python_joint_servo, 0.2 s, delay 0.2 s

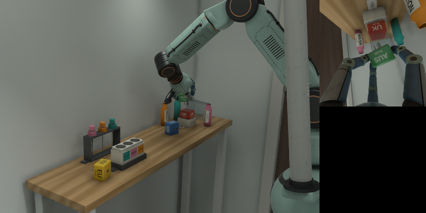R joints -16 26 98 -61 69 81, 516 -52 142, 18 -77 -61, 81 -24 53, 39, tips 0 -13 148, 48 27 148, -12 8 147. Torso joints 229. Camera -473 1055 480, 70 -66 -25, -68 -73 3
arm.servo_j([-0.282, 0.455, 1.710, -1.072, 1.197, 1.422])
arm.gripper.move(0.039)
arm.move_thumb(0.000, -0.013, 0.148)
arm.move_index(0.048, 0.027, 0.148)
arm.move_middle(-0.012, 0.008, 0.147)
torso.move(0.229)

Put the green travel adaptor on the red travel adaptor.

arm.servo_j([-0.264, 0.484, 1.706, -1.123, 1.214, 1.687])
arm.gripper.move(0.024)
arm.move_thumb(0.000, -0.011, 0.147)
arm.move_index(0.036, 0.020, 0.148)
arm.move_middle(-0.009, 0.011, 0.147)
